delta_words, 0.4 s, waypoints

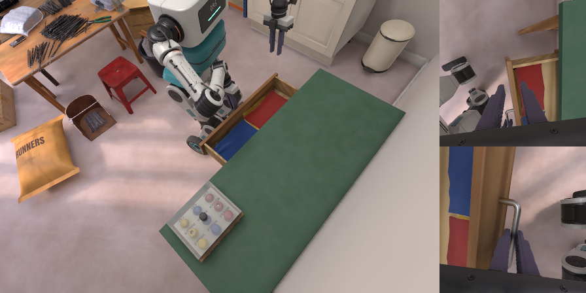R -15 1009 736, 23 95 -22, -68 32 65, 12. L 197 795 914, 2 99 -17, 71 -13 -69, 31. Base. Camera 1702, -9 89 45, 100 10 0

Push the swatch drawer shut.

R right 96 near 93 tipnear 1 cw 1 tipright 1 close 4 L right 0 tipaway 0 B500500500
